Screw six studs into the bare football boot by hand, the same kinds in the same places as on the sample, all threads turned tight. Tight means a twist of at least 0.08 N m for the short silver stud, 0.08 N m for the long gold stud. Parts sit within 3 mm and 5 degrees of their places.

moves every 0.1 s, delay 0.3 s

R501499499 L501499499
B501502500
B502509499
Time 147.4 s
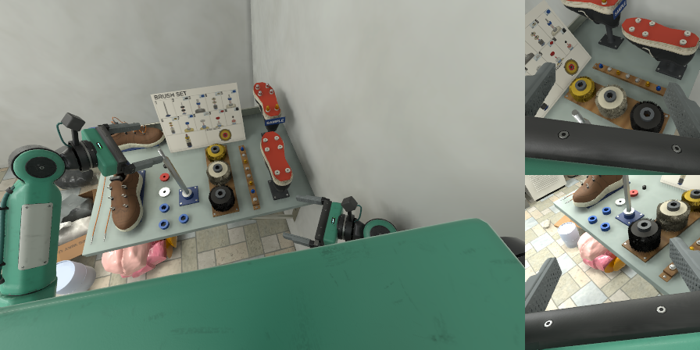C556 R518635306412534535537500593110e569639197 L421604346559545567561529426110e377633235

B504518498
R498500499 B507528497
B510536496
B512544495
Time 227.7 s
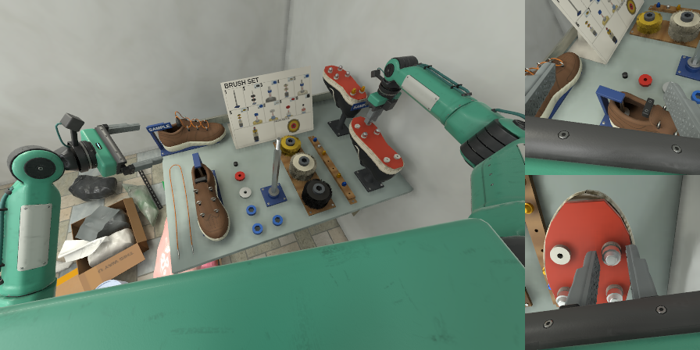C556 R608644413499600500590500544027e624579320 L421604346559545567561529426110e377633234

R499501498500439499500
R500499499500438499500
R499499499500437500500
R499498499500437500500
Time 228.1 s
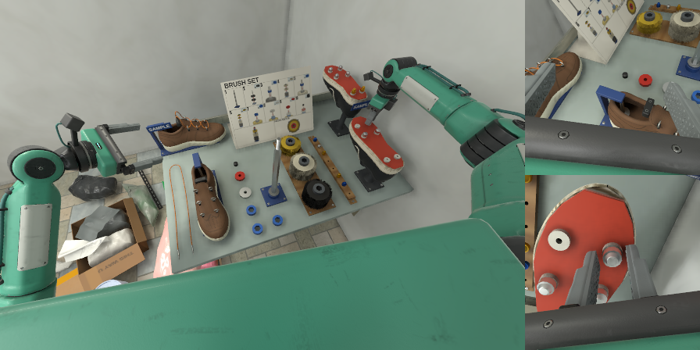C556 R608645412500600500553500585027e624578320 L421604346559545567561529426110e377633234

R500498498500438499500e499496503
R500498498500438499500
R500498499500438499500
R499499499500438499500
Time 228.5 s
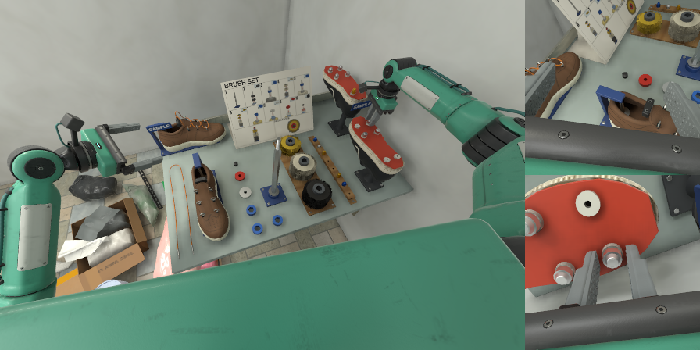C556 R607645412500600500466500594027e624578320 L421604346559545567561529426110e377633234

R499499499500438499500e497496504
R499499498500438499500
R500498498500438499500
R500499498500437499500
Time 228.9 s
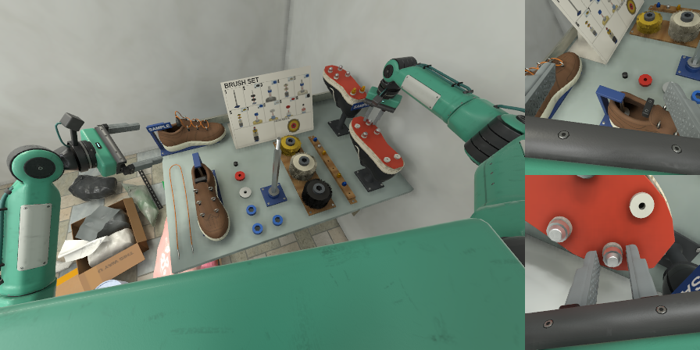C556 R607645412500600500405500532027e624576320 L421604346559545567561529426110e377633234

R500499499500437499500
R500499499500438499500e497496505
R499498499500438499500
R500498499500438499500
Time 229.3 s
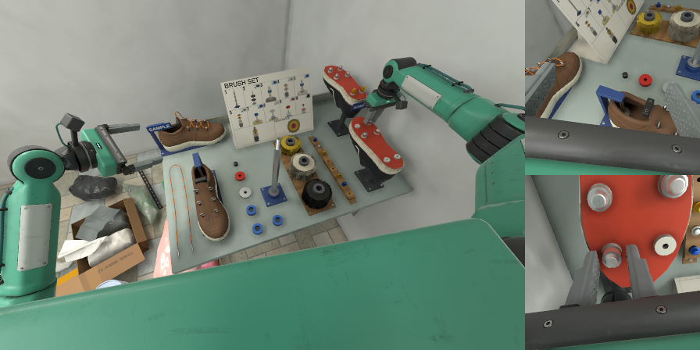C556 R608645412500600500416500446027e625576320 L421604346559545567561529426110e377633234

R499499498500438499500
R500499499500438499500
R500498499500437499500e498496502
R500498499500437499500
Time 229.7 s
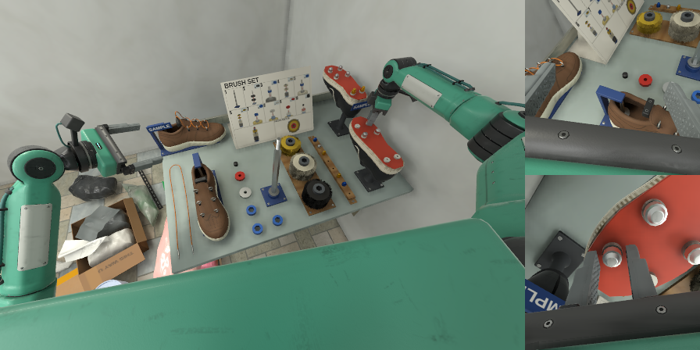C556 R608645412500600500489500401027e625575321 L421604346559545567561529426110e377633234

R499498499500438499500
R499499498500438500500
R499499498500438500500
R500499498500451499473e498497502
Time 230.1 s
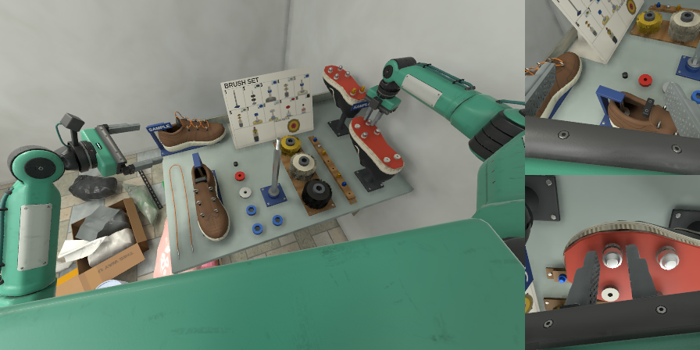C556 R608645412500600500571500430027e624574321 L421604346559545567561529426110e377633234

R500499499500475499500
hold
R499498499
R499498499501514500500
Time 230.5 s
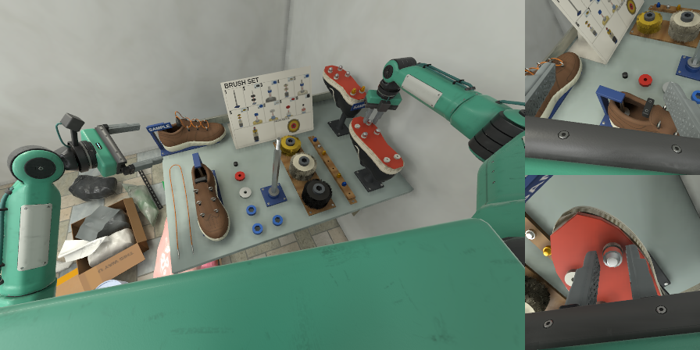C556 R608645412500600500600500498018e625573321 L421604346559545567561529426110e377633234

R499498499501537501500
R499498499500555501500
R500498499500561501500
R500498499500562501500e497500503
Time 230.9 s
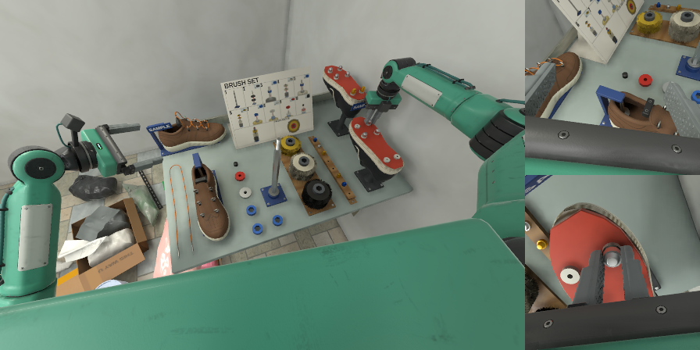C556 R607645412500600500599500487018e625574321 L421604346559545567561529426110e377633234

R500498499501562501500
R500498499501563501500
R500498499501563501500
R500498499500562501500e497501502
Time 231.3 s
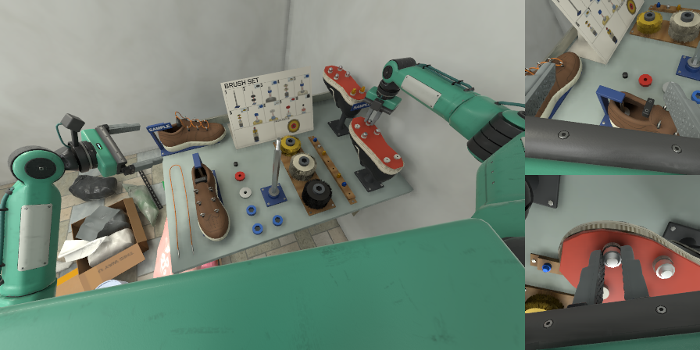C556 R608645412500600500554500416018e625574321 L421604346559545567561529426110e377633234

R500498498500562501500
R500498498500563501500
R500498498500563501500
R500498498500562501500e496502504
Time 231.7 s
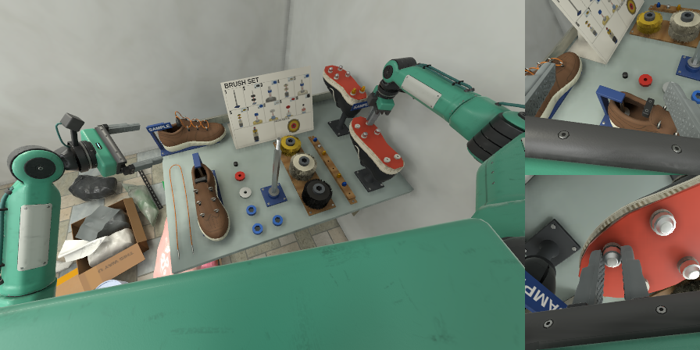C556 R607645412500600500468500405018e625575321 L421604346559545567561529426110e377633234

R500498498500562501500
R500498498500562501500
R500498498500562501500e497501503
R499498498500562501500
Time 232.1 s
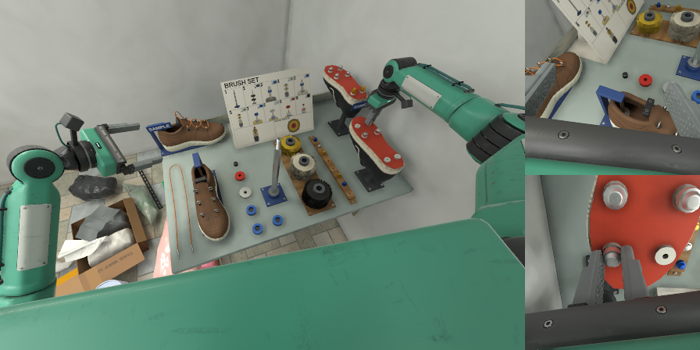C556 R608645412500600500406500467018e624576320 L421604346559545567561529426110e377633234

R499498498500563501500
R499498498500563501500
R499498498500562502500e497501501
R499498498501562502500
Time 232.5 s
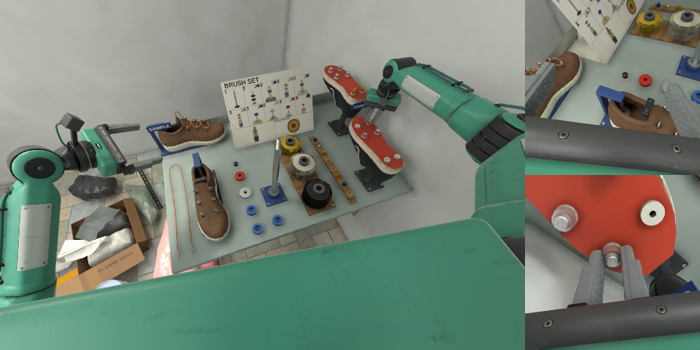C556 R608645412501600500415500553018e624577320 L421604346559545567561529426110e377633234

R499498498501562501500
R499498498500562501500
R499498498500562501500
R499498499501563501500e497503503
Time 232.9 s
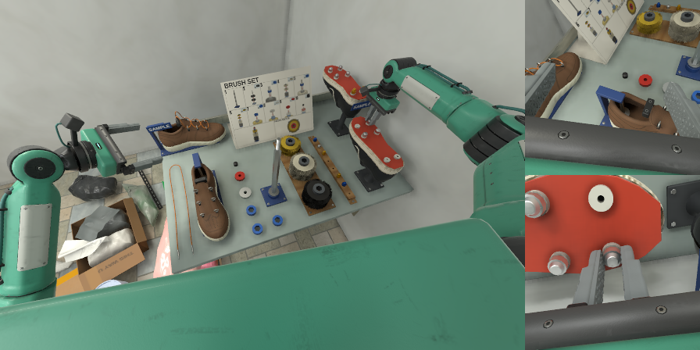C556 R608645412500600500488500599018e624578320 L421604346559545567561529426110e377633234

R499498499500563500500
R499498499500549500500
R499498499501525500500
hold
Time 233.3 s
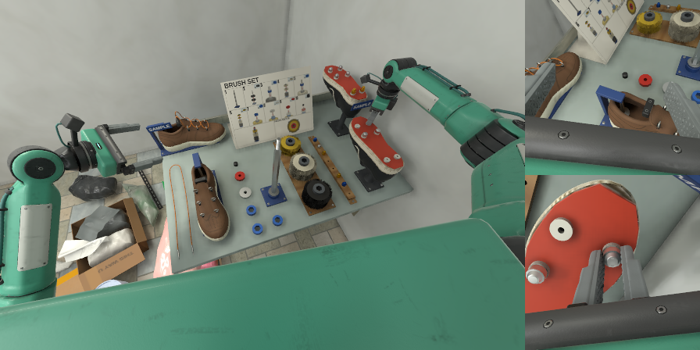C556 R608645412500600500571500571018e623579320 L421604346559545567561529426110e377633234

hold
hold
hold
hold
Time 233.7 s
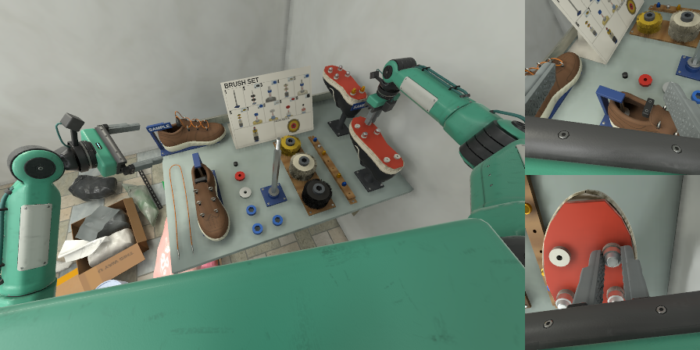C556 R608645412500600500590500544018e624580320 L421604346559545567561529426110e377633234

hold
hold
R499498499500500500510
R499498499500500500509
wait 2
R500498498500487500500
R500498498500463500500e499496503
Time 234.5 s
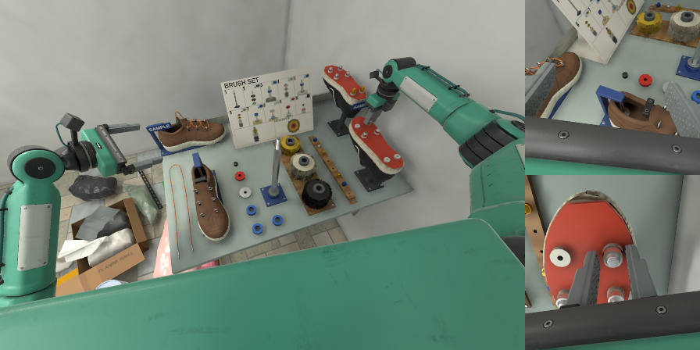C556 R607645412500600500590500544027e623580320 L421604346559545567561529426110e377633234

R500499499500445500500
R500499499500439499500
R499499498500438499500
R499499498500437499500e498496503
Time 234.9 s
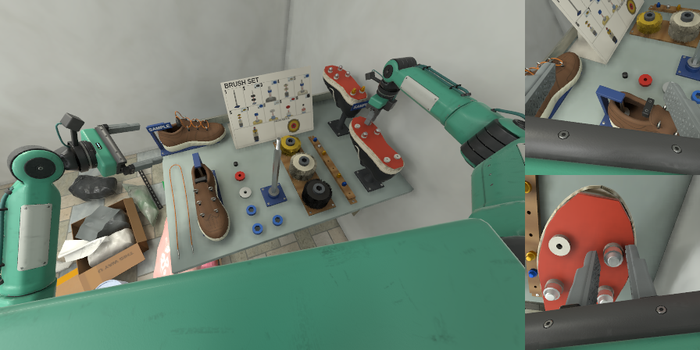C556 R608645412500600500562500579027e624579320 L421604346559545567561529426110e377633234

R499499498500437499500
R500498499500438499500
R500499499500438499500
R500499499500438499500e498496504
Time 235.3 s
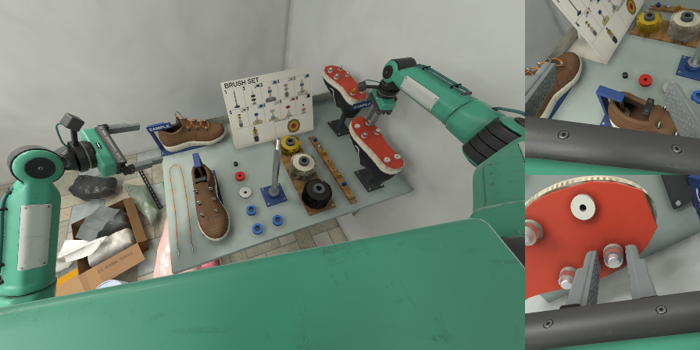C556 R607645412500600500477500597027e624578320 L421604346559545567561529426110e377633234

R499499499500437499500
R499498499500437499500
R500498499500438499500
R500498499500438499500
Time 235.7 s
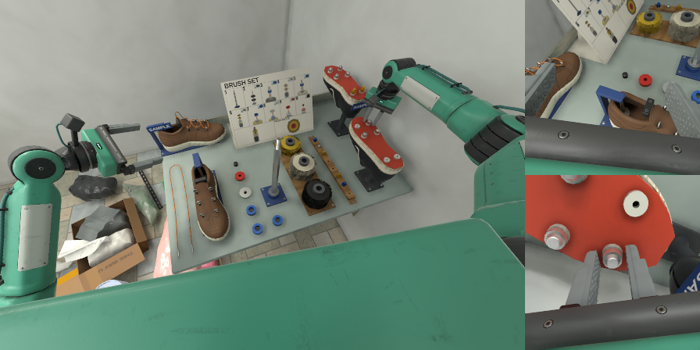C556 R607645412500600500410500543027e624576320 L421604346559545567561529426110e377633234

R500498498499438499500e497496504
R499499498499438499500
R500498499500438499500
R499499499500437499500
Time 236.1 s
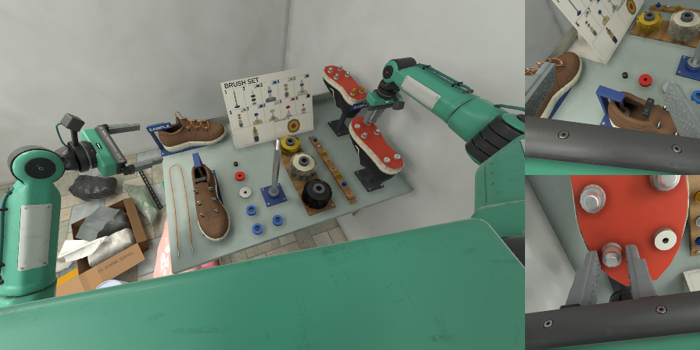C556 R607645412500600500410500456027e624576321 L421604346559545567561529426110e377633234

R500499499500437499500e498496502
R499499498500438500500
R500498499500438499500
R499498499500438499500
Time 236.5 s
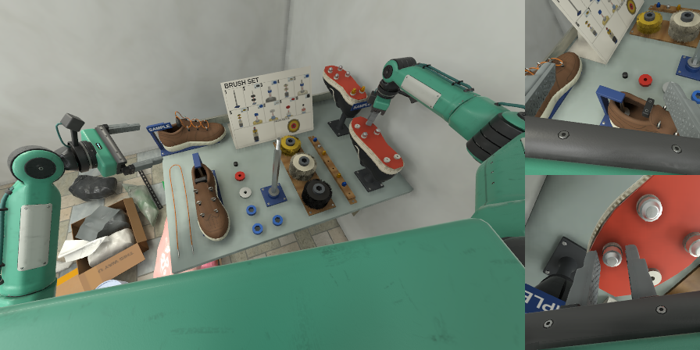C556 R607645412500600500479500402027e624575321 L421604346559545567561529426110e377633234

R499499499500438499500
R500499498500438499500e498498503
R500499498500438499500
R500498499500437500500
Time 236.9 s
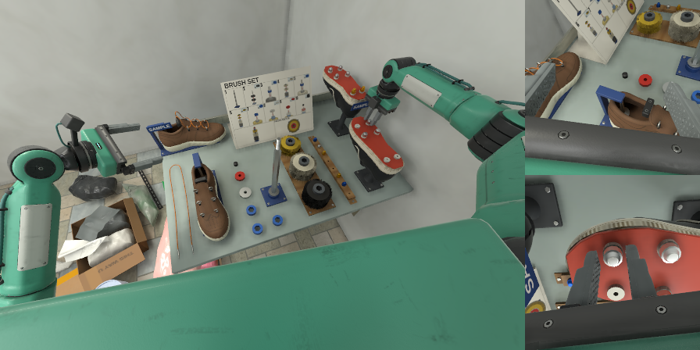C556 R607645412500600500563500422027e624575321 L421604346559545567561529426110e377633234

R499499499500451500473
R499499499500475500500
hold
hold
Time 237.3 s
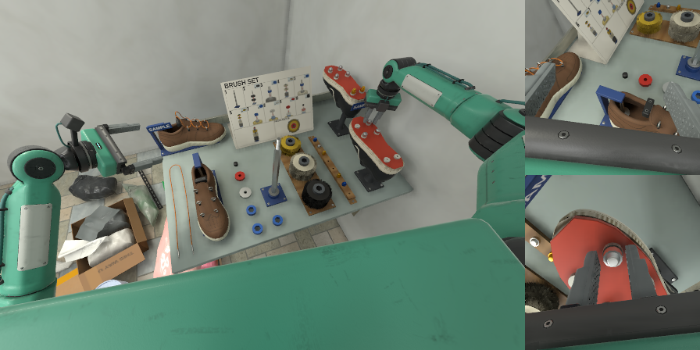C556 R608645412500600500600500494019e624574321 L421604346559545567561529426110e377633234

R499498498501514500500
R499498498501537500500e499499502
R499499498500555501500
R499499498500562501500
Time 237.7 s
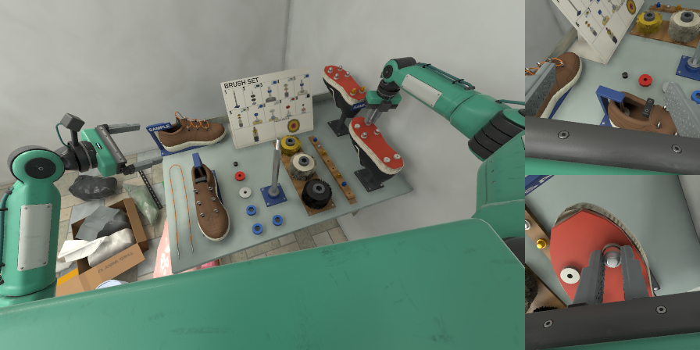C556 R608645412500600500600500494017e625574321 L421604346559545567561529426110e377633234

R499499498500562501500
R499498498500562502500e497501503
R499498498500562502500
R499498498501563501500
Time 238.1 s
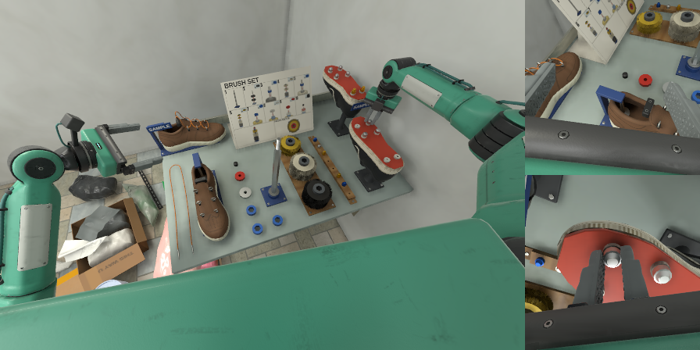C556 R608645412501600500563500422017e625575321 L421604346559545567561529426110e377633234

R499499498501563501500
R499499498500562501500e497501502
R499499498500562501500
R499499498500562501500
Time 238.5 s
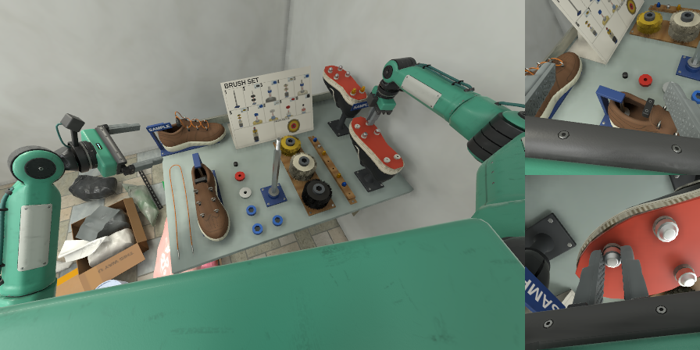C556 R608645412500600500478500402017e624576320 L421604346559545567561529426110e377633233

R499499498500562501500
R499499498500563501500e497501502
R499499498500563501500
R499499498500562501500
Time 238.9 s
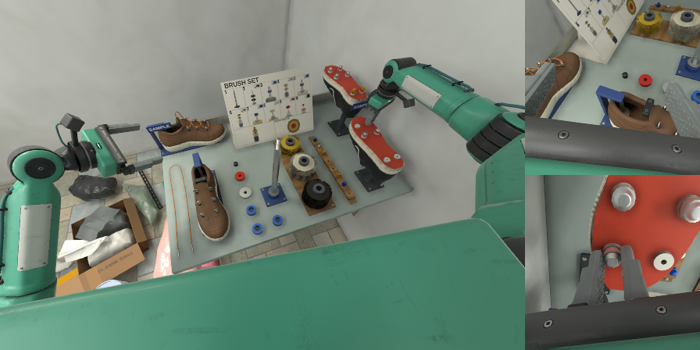C556 R608645412500600500410500456017e624576320 L421604346559545567561529426110e377633234

R499499498500562501500
R499499498500563501500e497502502
R499499498500563502500
R499499498501562502500
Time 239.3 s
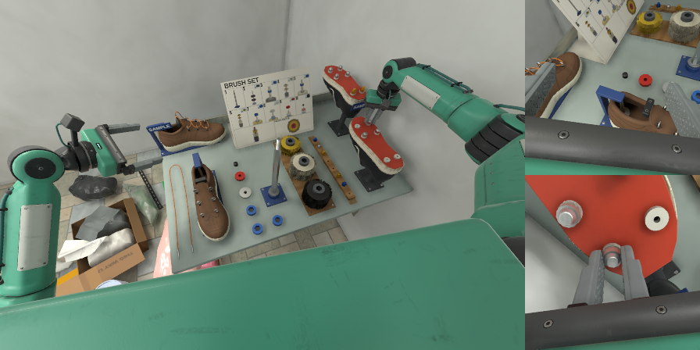C556 R608645412501600500410501543018e624577320 L421604346559545567561529426110e377633234

R499499498501562501500
R499499498500562501500e497501501
R499498498500562501500
R499498498500563501500
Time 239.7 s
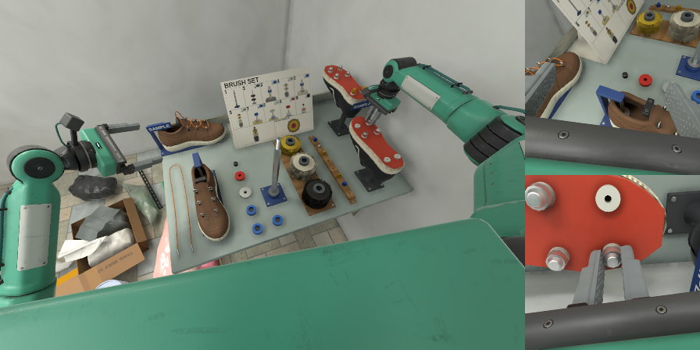C556 R608645412500600500477500597018e624578320 L421604346559545567561529426110e377633234

R499499498500563501500
R499499498500562501500e496503503
R499499498500549501500
R499499498500525500500
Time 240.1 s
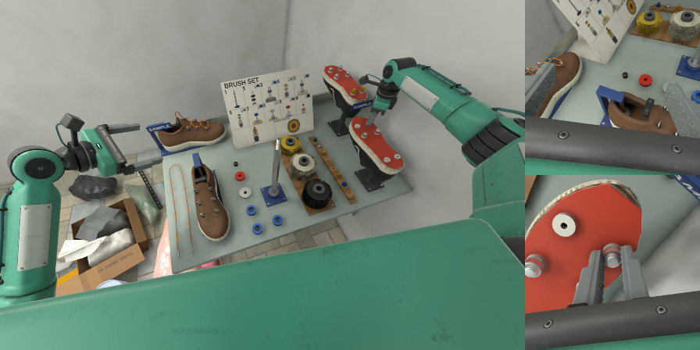C556 R608645412500600500562500578018e624579320 L421604346559545567561529426110e377633234

R499498498500507500500
hold
hold
R499498498500500500510
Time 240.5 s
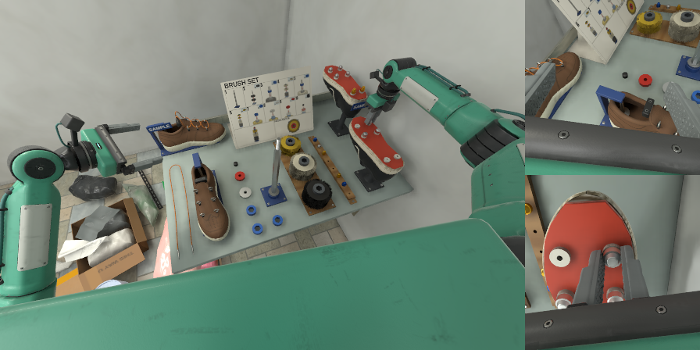C556 R608645412500600500590500544018e624579320 L421604346559545567561529426110e377633234

R499498498500500500509
hold
R500499499
R500499499500488500500
R500499499500467499500
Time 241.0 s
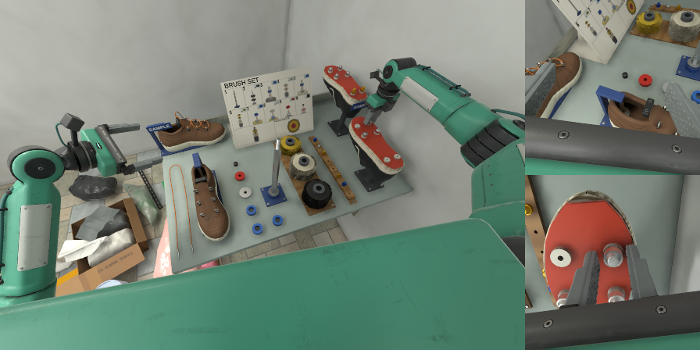C556 R607645412500600500590500544027e624579320 L421604346559545567561529426110e377633234

R500498499500451499500
R499498499500446499500e498496503
R499498499500445500500
R499498499500445500500
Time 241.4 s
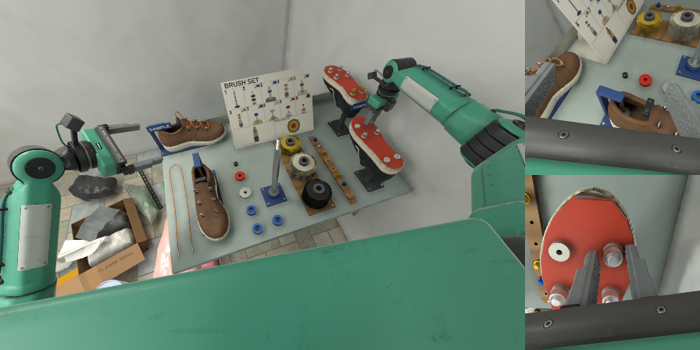C556 R608645412500600500573500568027e624579320 L421604346559545567561529426110e377633234

R500499499500445499500
R500499499500445499500
R499499499500446499500e498496502
R499498499500446500500
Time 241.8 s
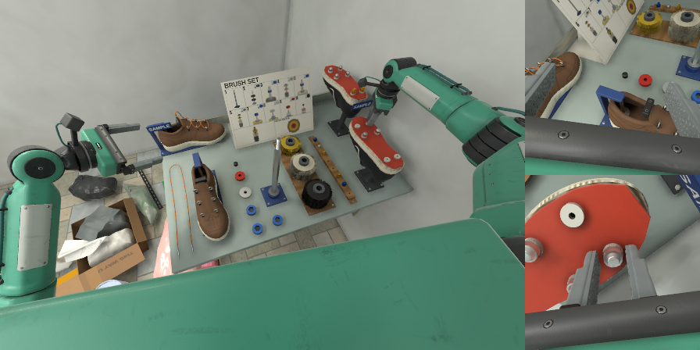C556 R607645412500600500503500600027e624578320 L421604346559545567561529426110e377633234

R500498499500445499500
R500499498500445499500
R499499498500457499473
R500499498500478500500
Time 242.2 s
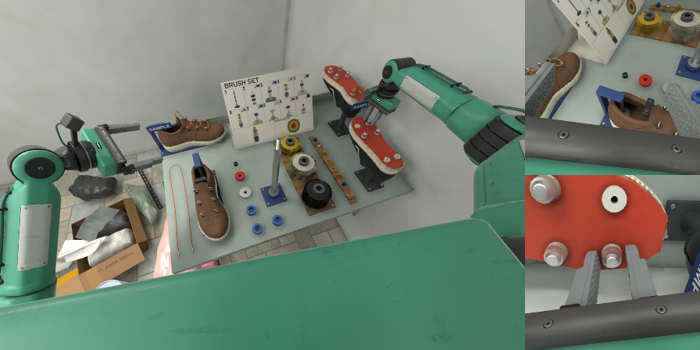C556 R608645413500600500431500572027e624577320 L421604346559545567561529426110e377633234

hold
hold
R499499499500512500500e497498503
R499499499500533501500
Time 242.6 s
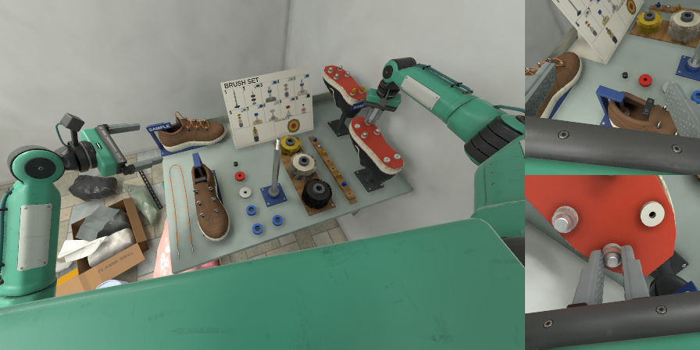C556 R608645412500600500405500531017e624577320 L421604346559545567561529426110e377633234

R499499499500549501500
R499499499500554501500
R499499499500554501500e497501502
R499499499500555501500
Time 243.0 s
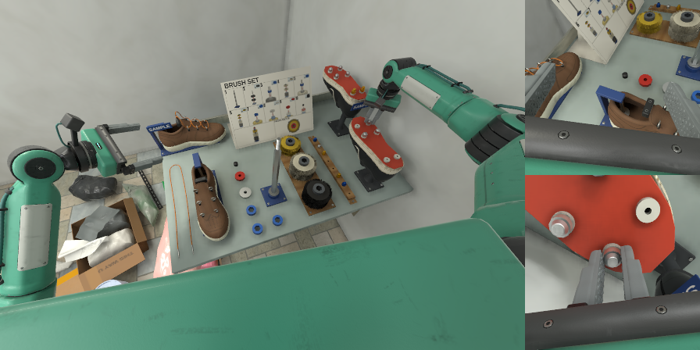C556 R607645412500600500419500558018e624577321 L421604346559545567561529426110e377633234

R499499499501555501500
R499499499501555501500
R500499499500555501500
R500499499500555501500e497501502
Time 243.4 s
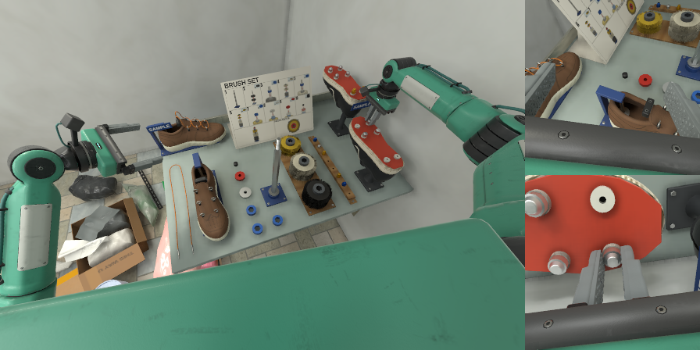C556 R608645412500600500484500599018e624578320 L421604346559545567561529426110e377633234

R499499499500555500500
R500499498501555500500
R499499498501544500500
R500498498500523500500
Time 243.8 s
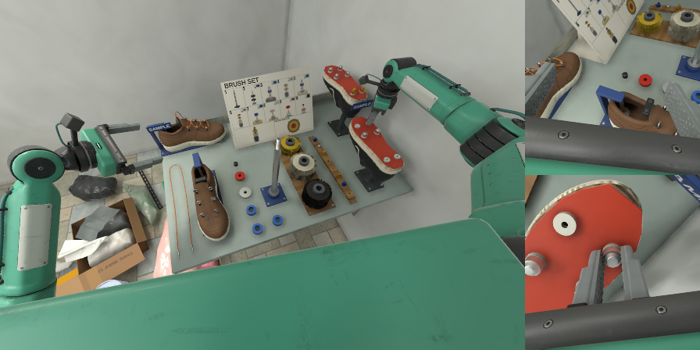C556 R608645413500600500558500581018e624579320 L421604346559545567561529426110e377633234

hold
hold
R499498499500500500510
R499498499500500500509
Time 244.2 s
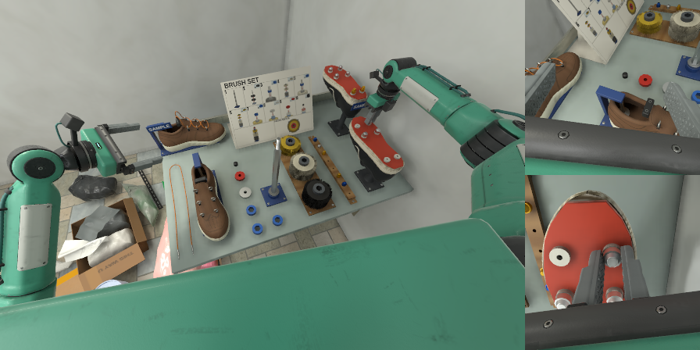C556 R607645412500600500590500544018e623580320 L421604346559545567561529426110e377633234

hold
R500499498
R500497498
R500485498
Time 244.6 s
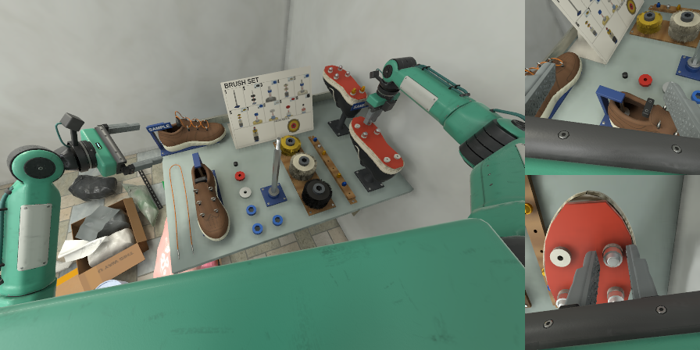C556 R607645413500600500590500544027e623580320 L421604346559545567561529426110e377633234

R498474499500498500500
R492477496500484500500e502490501
R483488493500469500500e502493500
R470495488500461500500
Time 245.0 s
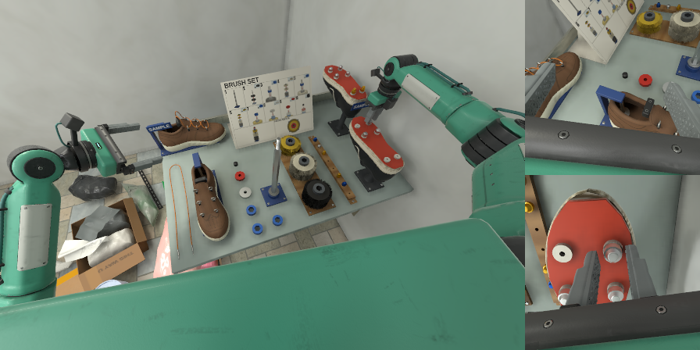C556 R607640412500600500589500545027e624578320 L421604346559545567561529426110e377633234

R459498485500460500500
R454499483500459500500
R453500483500460500500
R452501485500460500500e491502508
